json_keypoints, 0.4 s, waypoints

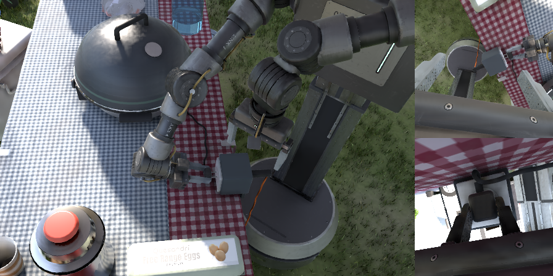R 420 -226 56, -60 72 -34, -77 -64 1, 35. L 509 -67 428, 0 0 -100, 0 -100 0, 110. Camera 1000 76 1106, -53 -29 -79, -56 83 7
{"right": {"points": [492.0, -312.6, 96.3, 441.0, -208.3, 55.4, 398.7, -243.2, 55.7]}, "left": {"points": [509.2, -66.9, 547.8, 509.0, -131.6, 427.7, 509.0, -1.6, 428.0]}}

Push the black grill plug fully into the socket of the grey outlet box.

{"right": {"points": [483.9, -301.5, 93.0, 428.0, -200.5, 53.5, 393.6, -229.3, 53.9]}, "left": {"points": [507.8, -64.6, 548.4, 507.7, -129.5, 428.4, 507.7, 0.5, 428.5]}}
